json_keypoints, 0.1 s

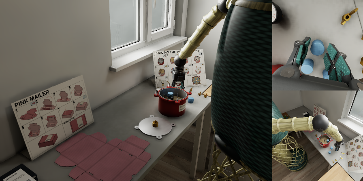R 814 -349 47, 0 0 -100, -44 -90 0, 48. Base. Camera -343 756 810, 76 -49 -44, -54 -84 0
{"arm": {"points": [813.9, -348.9, 166.5, 829.7, -317.9, 46.7, 799.3, -379.2, 46.4]}, "base": [0.0, 0.0, 0.000]}

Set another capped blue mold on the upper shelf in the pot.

{"arm": {"points": [813.6, -348.3, 159.0, 829.8, -317.4, 39.2, 799.4, -378.6, 38.8]}}
